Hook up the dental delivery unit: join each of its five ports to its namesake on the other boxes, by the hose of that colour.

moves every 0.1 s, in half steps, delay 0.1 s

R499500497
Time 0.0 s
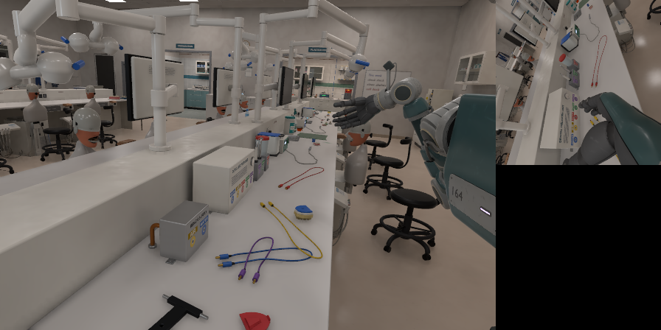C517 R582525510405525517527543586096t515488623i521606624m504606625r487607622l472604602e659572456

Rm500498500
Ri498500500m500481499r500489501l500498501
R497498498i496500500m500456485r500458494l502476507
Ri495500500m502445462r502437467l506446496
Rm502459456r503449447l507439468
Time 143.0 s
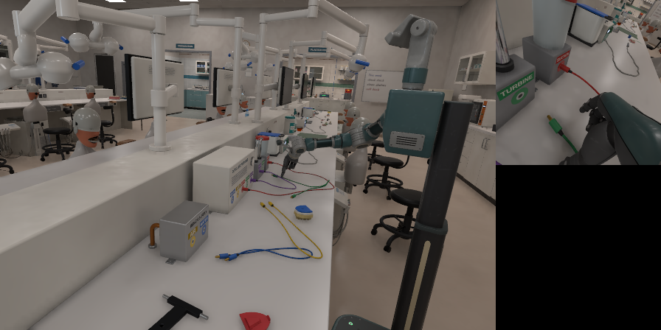C517 R559626659471596504514500599060t515495625i515599626m506543574r490541566l479539560e652567631

R502498497t500505500i500495500
R505498496501500503500t500509499i500490497
R508498496t500511494i500489494
R511496495501500506500t500511488i500490488
R511494495501500506500t501512484i502489485
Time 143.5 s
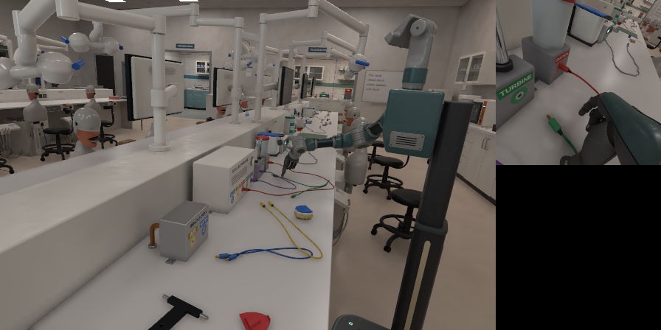C517 R560626658470595504514500599043t515506622i515586621m506543574r490541566l479539560e654567632

R511496495501500506500t501510487i502490488
R510496492501498506500t501512493i501490494
R512496494501500506500t501510497i501491498e520494506
R513494495501500506500t500505499i500495500e519492508
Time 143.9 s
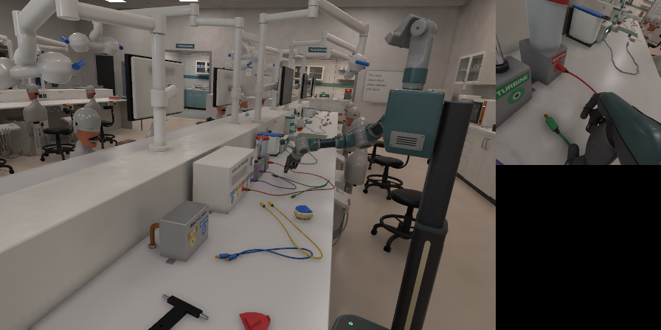C517 R561625658466594505513500599022t516520607i517573608m506543574r490541566l479539560e658567632

R512494494500500507500t500501500i500496500
R512496494500500507500t500499500
R511496495501500506500i500498500
R511496495501500506500t500503500
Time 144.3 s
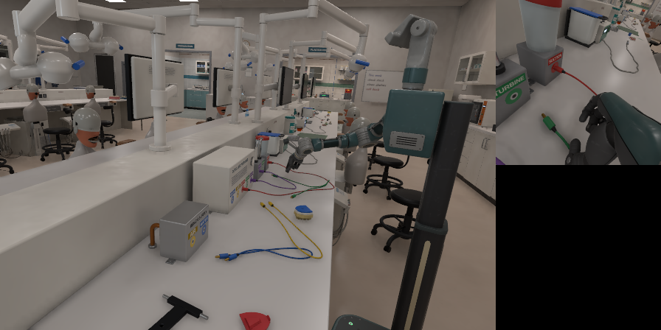C517 R564624657461592505514500599017t517523607i517568608m506543574r490541566l479539560e661566633

R511496495501500506500t500501499i500498499
R508496496t500501500i500499500
R505498496501500503500i500499500
Rt500503499i500497499m500500498r500500499l500501498
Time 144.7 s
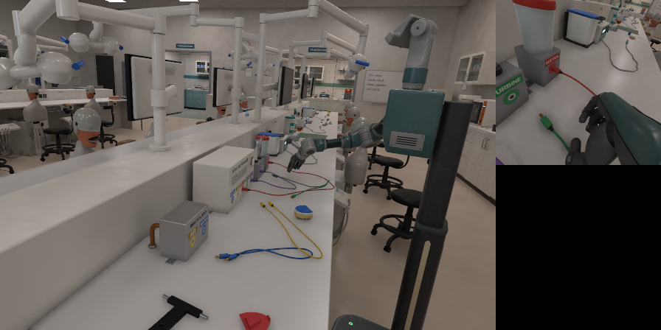C517 R565624657459591506514500599015t517525606i517567607m506543574r490541566l479539560e664566634

Rt500501500i500499500m500501500r500499500l500501500
R501498496t501501500i500501500m500500501
Rr500500501l500500501
R502496497
R505490496
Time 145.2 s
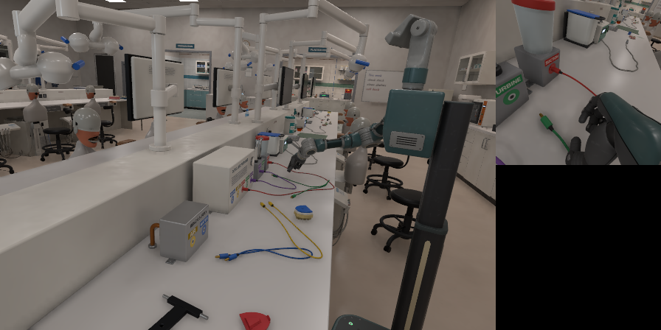C517 R565624656458591506514500599013t518526606i517567607m506543574r490540566l478540560e664566634

R508480496
R506474495502506501500
R502474494502516501500
R486490488500528500500
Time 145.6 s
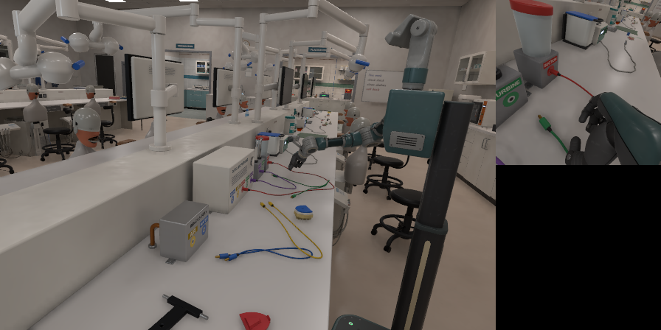C517 R567620656458590507516500599013t518526606i517567607m506543575r490540566l478539560e664565634

R472508488501538498500
R462524488501544498500
R461526490500544500500e413524460
R472522491500536500500
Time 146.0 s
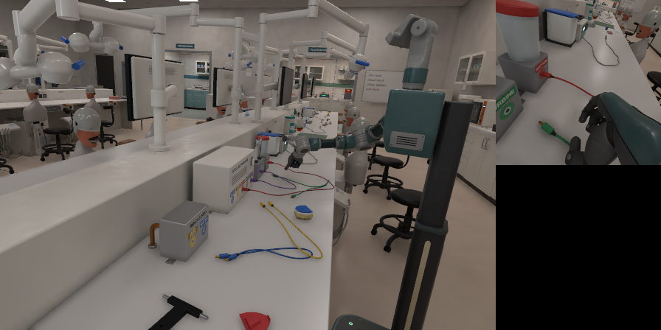C517 R561623655462591518542500591013t518526606i517567607m506543575r490540566l478539560e649571627

R483512493502524501500
R493506495
hold
hold
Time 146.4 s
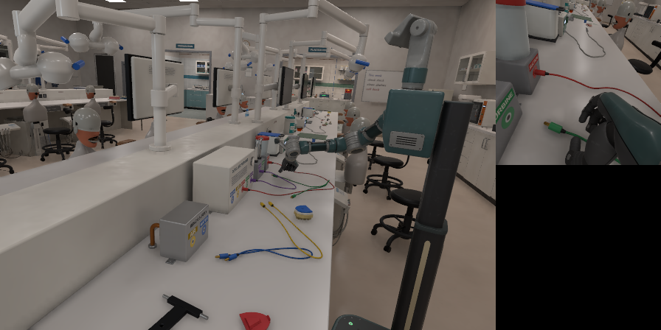C517 R558625654464590523555500584013t518526606i517567607m506543575r490540566l478539560e643572624

hold
R494506501498500496500
R490516508496500492500
R483528515492500487500
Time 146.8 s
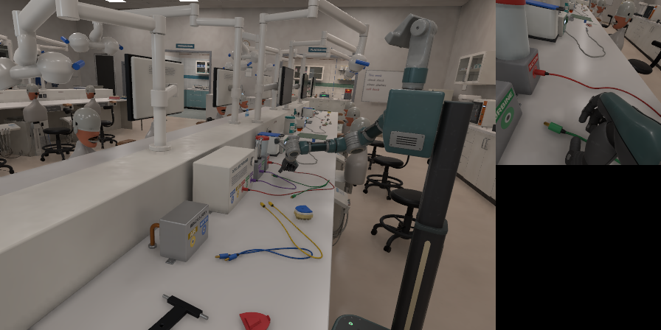C517 R557626655466591522555500584013t518526606i517567607m506543575r490540566l478539560e641572623

R479536520490500486500
R483538515492500487500
R490532508494500491500
R496520502
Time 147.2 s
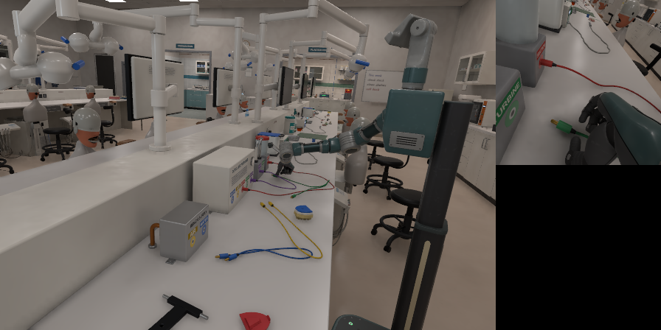C517 R554634658474595517555500584013t518526606i517567607m506543575r490540566l478539560e633572619

R500512500
hold
hold
hold
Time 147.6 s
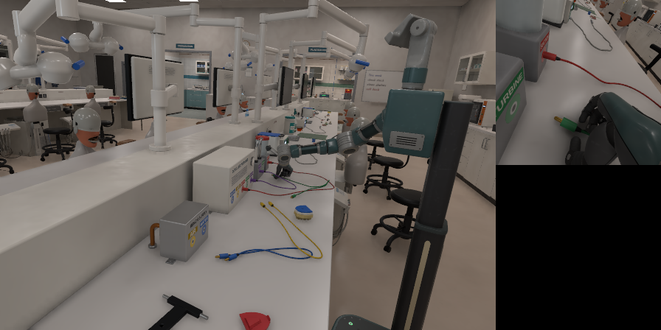C517 R553637659475596516555500584013t518526606i517567607m506543575r490540566l478539560e632572618

R499502497
R501504498
R501504498
hold
Ri500500501
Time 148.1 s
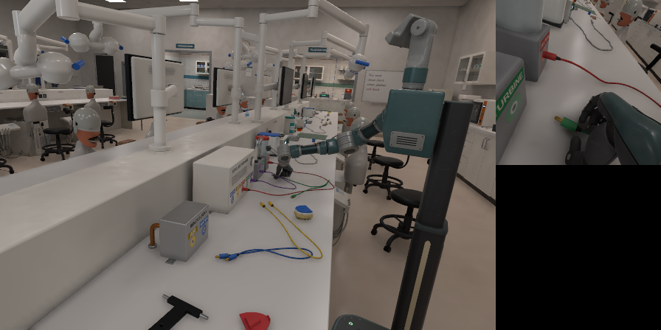C517 R553637659475596516554500584013t518527606i518567607m506543575r490540566l478539560e632572618

Rt499500501
Rt500502501i500498501
R502502497t500505501i500495501
R503500495
Ri501495500
Rt500502500i501495500
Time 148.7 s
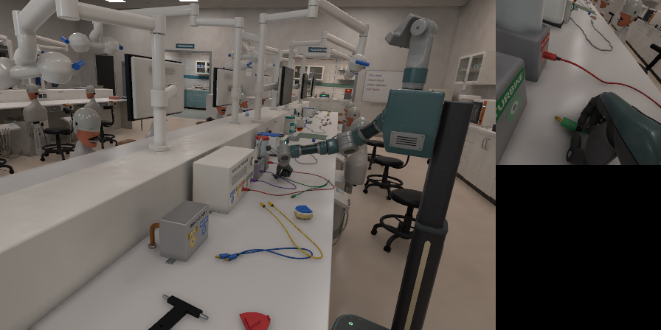C517 R553637659475596516554500584006t518531607i518562608m506543575r490540566l478539560e632572618

Ri501495500
R504502498501500498500t499502500i500495500
Rt499503500i500495500
Rt499504500i500495500
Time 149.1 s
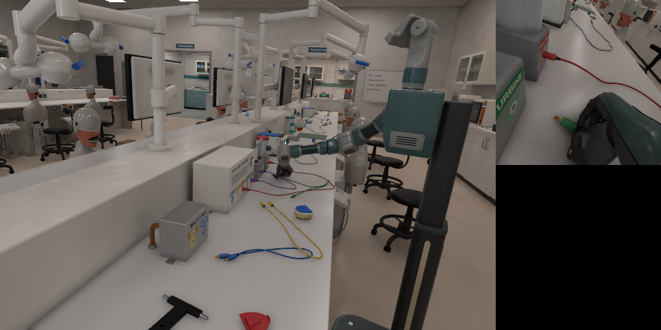C517 R553637659476596516554500584001t518533606i519556608m506543575r490540566l478539560e632572618

Rt500504500i501495500
Rt500499500i500499500
Rt500501499i500497498m500500499r500500499l501500499
R499500497t500504498i501495497m500500497r500500497l501500498
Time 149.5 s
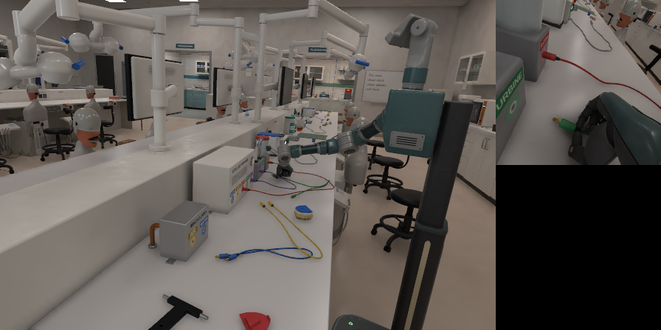C517 R554637659476596516554500584000t518534606i519554608m506543574r490540566l478539560e632572618

R501496496t500507497i501493496l501500497
R502486497i501494497m500500497r500500497
R502468497t501504498i501496498m500500497r500500497l500500498
R501454498t500502499i500497499m500500497r500500497l500500498e503482517
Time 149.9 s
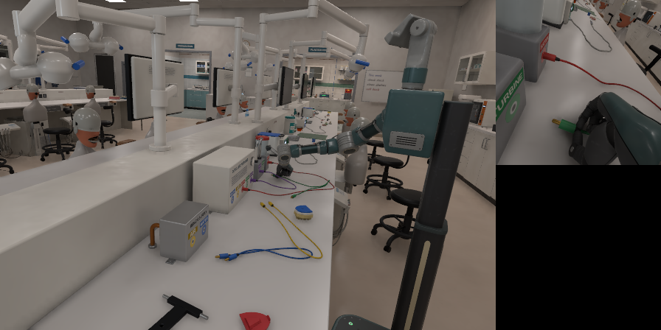C517 R554634658476596516555500584000t518535606i519553608m506543570r490540562l479540556e633572619

R499454497m500500497r500500497l500500498
R501464498t500503499m500500497r500501498l500501498
R501480496m500501498
R501490498
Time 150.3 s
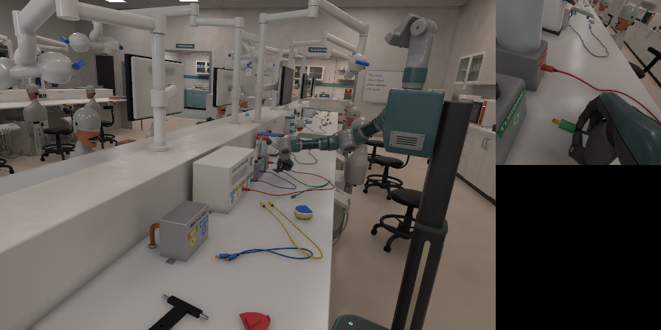C517 R553627658476596516554500584000t518535606i519553608m506544567r491541560l479540554e634569622

hold
hold
hold
hold
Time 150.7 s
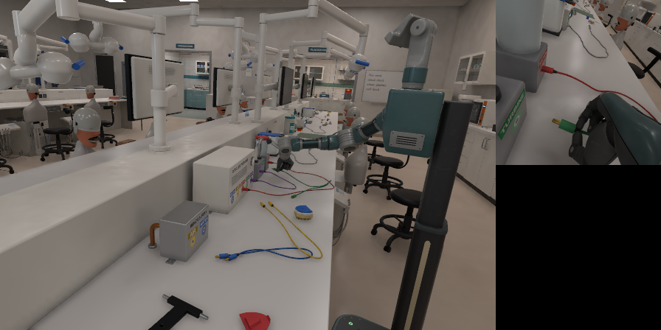C517 R554627659476596516554500584000t518535606i519553608m506544567r491541560l479541554e634569622

R501498498502496504500
R501494498504490508500
R501490498509478516500
R498486499510470521500
R496490502510468524500i501496498r499501500
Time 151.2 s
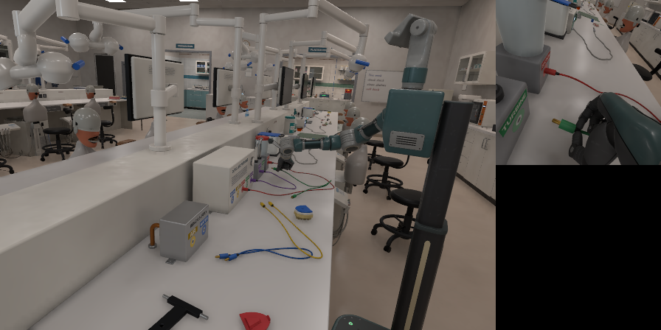C517 R553625659465592517543500590000t517535606i519553608m506544567r491541560l479541554e642570625

R489496505509470523500i501497498
R481510504508478517500
R472518505505486511500
R473522503
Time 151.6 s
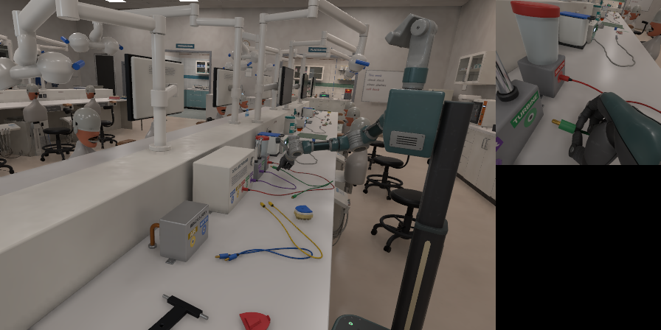C517 R550626660452586515529500596000t518535606i519553608m506544567r490542560l479541554e647571627

R482516502
R493508500
hold
hold
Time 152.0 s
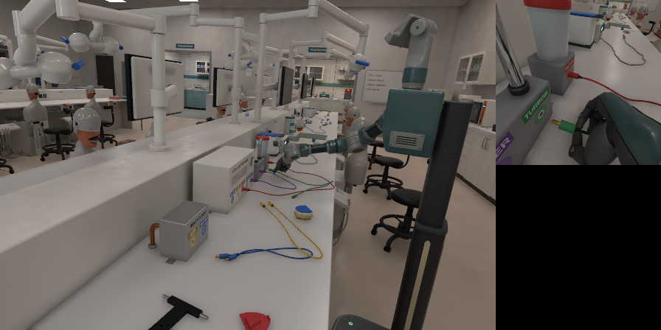C517 R546629661451586514527500596000t518535606i519553608m506544567r490542560l479541554e645572625

hold
R489496502e484492501
R477494509499500502500
R472492510
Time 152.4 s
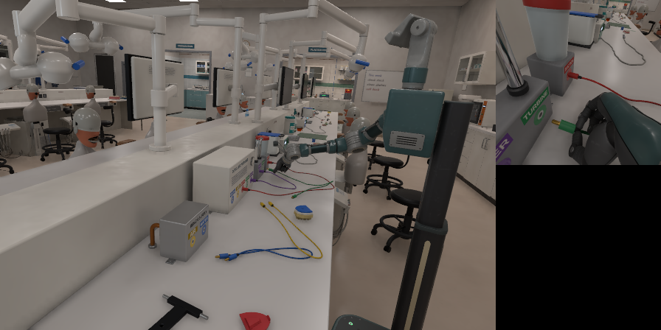C517 R545629662451586514527500596000t518535606i519553608m506544567r490542560l479541554e642571625

R478496504
R484496501
R487496501
R491492499
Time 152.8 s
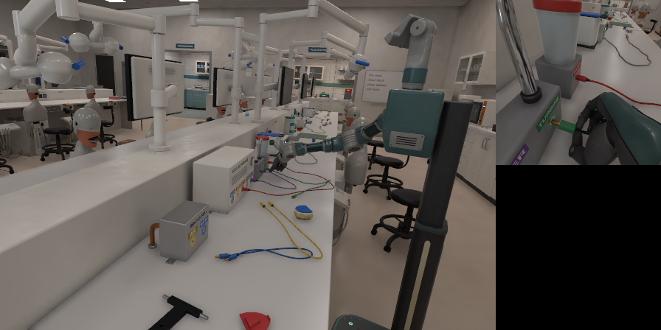C517 R540628663450586514527500596000t517535606i519553608m506544567r490542560l479541554e639570624

R493486493
R488482489t501504499i500495498r500500499
R484482489t501505498m500500499l500500499
Ri501494497m500500498r500501498l500501498
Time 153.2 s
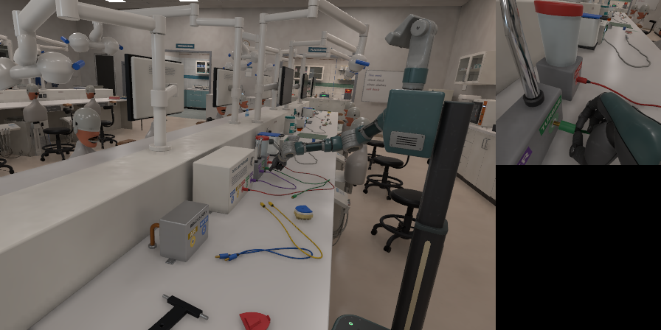C517 R540627663451586514528500596000t516535606i519554609m506544567r490542559l478541554e638570624

R488490492t502506498i501493496m500500497r500501498
Rt503506498i502492495r500501498l500501498
Rm500501498r500501498
R489494495
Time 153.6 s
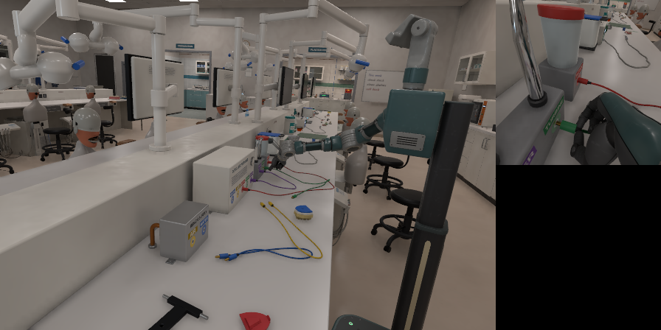C517 R539626663451586514528500596000t516537605i519554609m506544564r490543557l478542551e637570624

R480494494
R472492491
R466492489
R459488489
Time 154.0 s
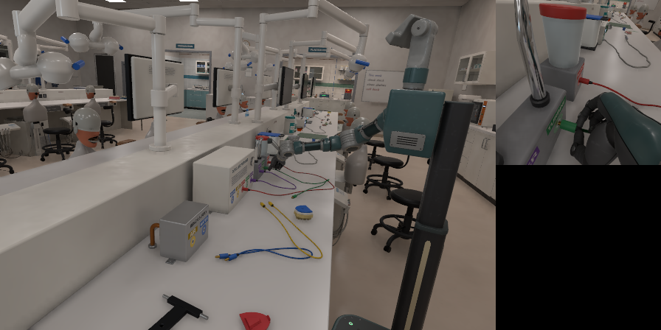C517 R538626663451586514529500596000t516538604i519555609m506545563r490543556l478542551e635570622

R455488488
R453486487
R462488488
R462490491
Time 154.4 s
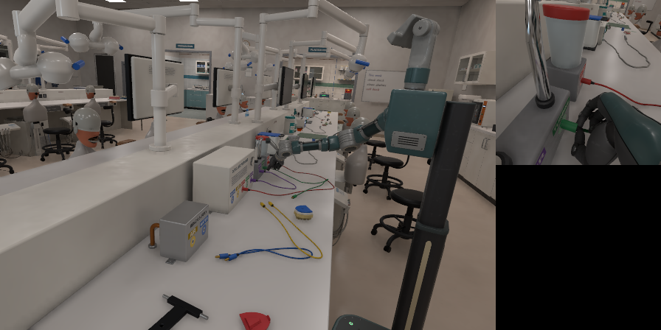C517 R537626663452586515530500596000t515538604i519556609m506545563r490543556l478542551e632569621

R462492491
R467492492
R479492495
R492492497
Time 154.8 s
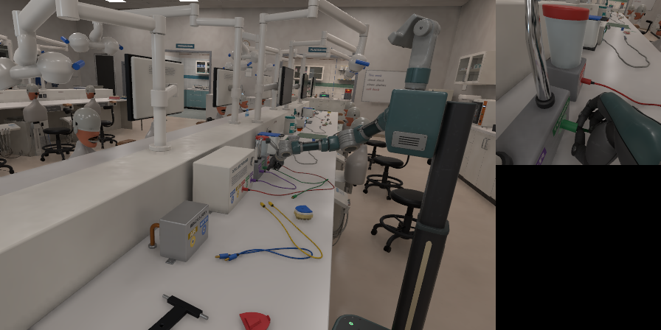C517 R537626663451586515530500596000t515538604i519556609m506545563r490543556l478542551e633570621

R501492498
R504492498
R501492496
R499492494
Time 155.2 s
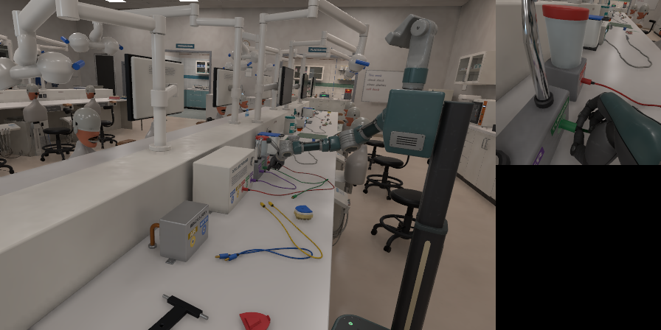C517 R537626663450586514528500596000t517537605i520555610m506545563r490543556l478542551e636570623

hold
hold
R499494494
R501494496t501501499i500495496m500499502r500499502l500499501
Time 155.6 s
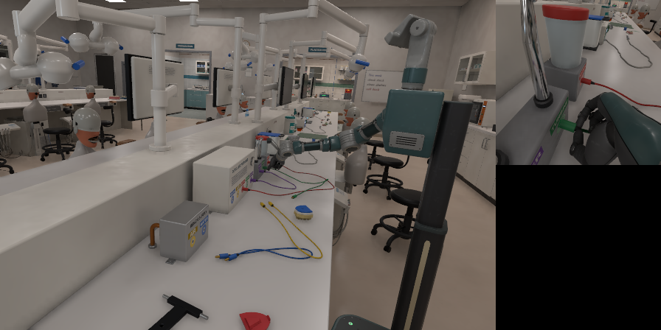C517 R537626663450586514527501596000t517537605i520555610m506545563r490543556l478542551e636570623

R503494495t500495500i499504497m500498507r500500504l501499503e501492506
R507492493t500490501i498511498m500500508r500498507l501497506
R513482492t500490502i499512499m500500509l501498507
R518474491t500494501i499508500r500499503
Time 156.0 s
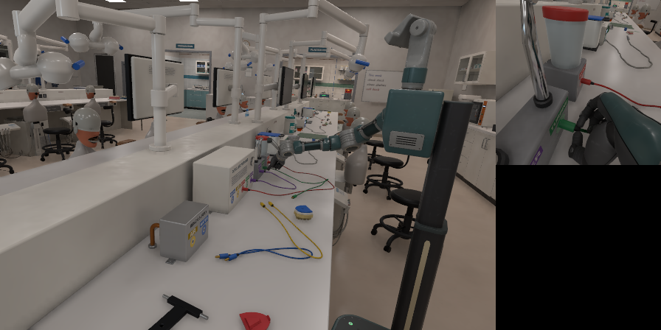C517 R538625662450586514527500596007t517531606i518562608m506544570r490541561l479539555e638569624

R522460481501492498500r500500502
R529454464499484497500r500500502l500500501
R539458437499470497500
R546470415499460497500e575486532
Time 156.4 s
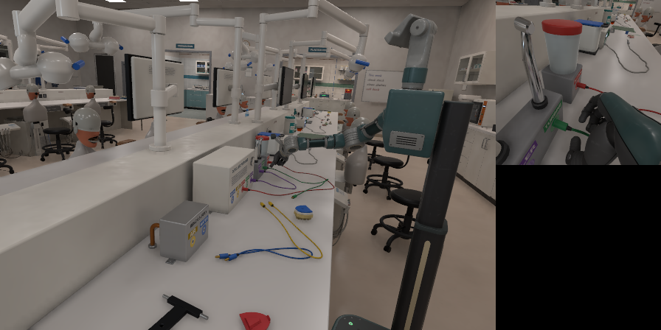C517 R543617657450586510520500598013t517527606i518567608m506544574r490541565l478539559e647567629

R550480403501452496500r500499501e576482530
R549486398499448494500e571480527
R546492394499446494500
R546496394501446496500
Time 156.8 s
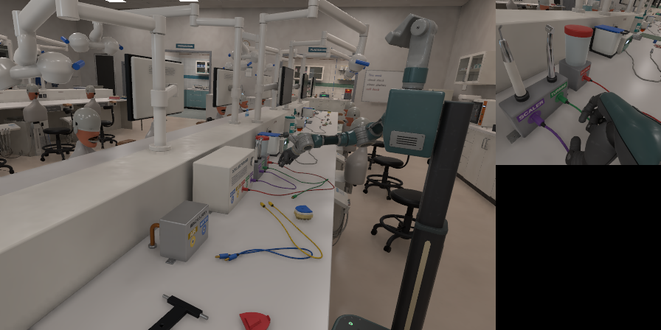C517 R553613637452587494487500599013t517527606i518567607m506544574r490540566l478539559e662564635

R546504394501446496500
R546510398501446496500
R545524400501446496500e538484509
R542536403501448496500
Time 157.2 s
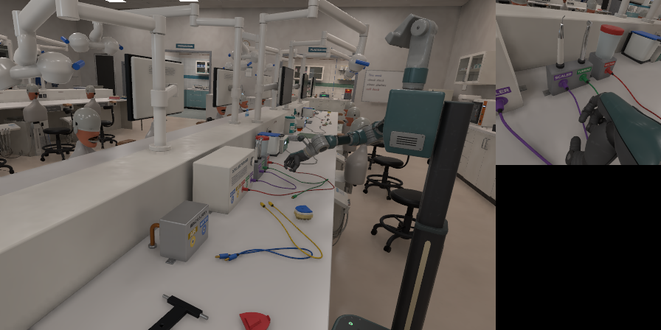C517 R562614616460589478451500587013t517527606i518567607m506544574r490540566l478539559e671562636

R539544408502450497500
R536544416501454498500
R528536434501464498500
R519522455501476498500
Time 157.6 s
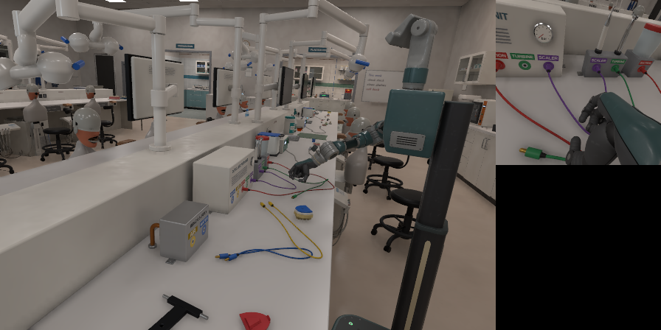C517 R571623598472590468425500566013t517527606i518567607m506544574r490540566l478539559e675563636

R509510477500488500500
R504504491500494500500
hold
hold
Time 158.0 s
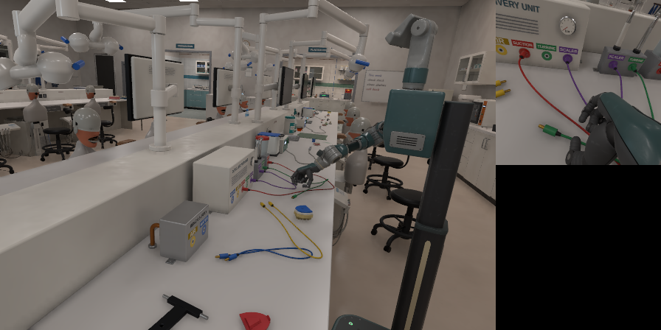C517 R572625594475591466419500559013t517527606i518567607m506544574r490540566l478539559e675563636

hold
hold
R495506489504500498500
R489516480506500495500
R483530469511500491500
